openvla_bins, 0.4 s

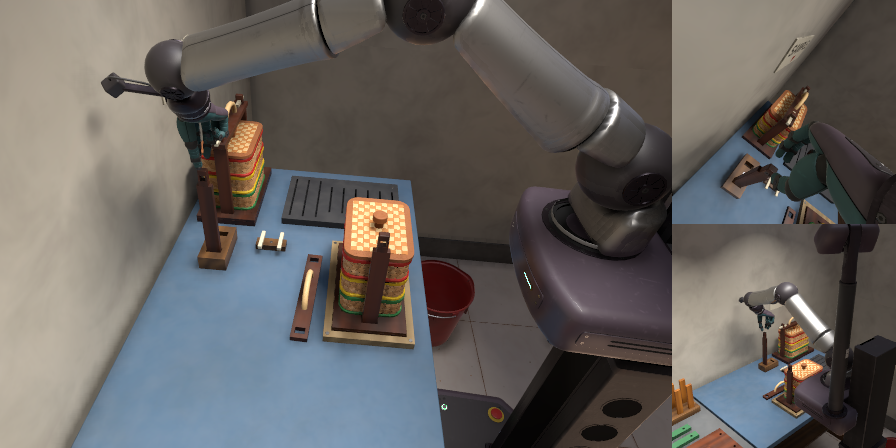R -254 -126 830, -6 77 64, -3 -64 77, 22, tips 15 28 125, 24 65 126, 7 65 125, -10 40 66, -21 39 60. Base. Camera 717, 6 -77 -63

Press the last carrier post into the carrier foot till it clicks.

128 128 129 128 129 128 58 128 128 128 128 128 128 128 128 128 128 128 128 128 128 128 128 128 128
